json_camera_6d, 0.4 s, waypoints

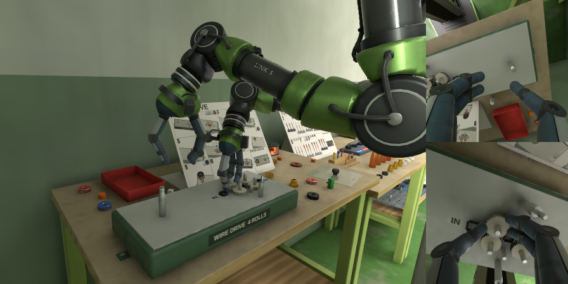R 45 108 729, -3 97 26, 44 -22 87, 28, tips 0 -24 145, 12 21 146, -12 22 146. L -73 30 569, -2 97 24, -96 5 -28, 39, tips 0 29 145, 12 -28 147, -12 -28 147. Base. Camera 360, 3 -97 -24
{"right": {"position": [0.045, 0.108, 0.729], "rotation": [-0.896, -0.138, 0.422, 0.443, -0.217, 0.870], "gripper": 0.028, "thumb": [0.000, -0.024, 0.145], "index": [0.012, 0.021, 0.146], "middle": [-0.012, 0.022, 0.146]}, "left": {"position": [-0.073, 0.030, 0.569], "rotation": [0.287, 0.239, -0.928, -0.958, 0.046, -0.284], "gripper": 0.039, "thumb": [0.000, 0.029, 0.145], "index": [0.012, -0.028, 0.147], "middle": [-0.012, -0.028, 0.147]}, "base": [0.000, 0.000, 0.000]}

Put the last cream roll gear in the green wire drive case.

{"right": {"position": [0.046, 0.094, 0.726], "rotation": [-0.896, -0.138, 0.422, 0.443, -0.217, 0.870], "gripper": 0.035, "thumb": [0.000, -0.027, 0.145], "index": [0.012, 0.024, 0.147], "middle": [-0.012, 0.025, 0.147]}, "left": {"position": [-0.073, 0.030, 0.569], "rotation": [0.287, 0.238, -0.928, -0.958, 0.046, -0.284], "gripper": 0.040, "thumb": [0.000, 0.029, 0.146], "index": [0.012, -0.028, 0.147], "middle": [-0.012, -0.028, 0.147]}, "base": [0.000, 0.000, 0.000]}
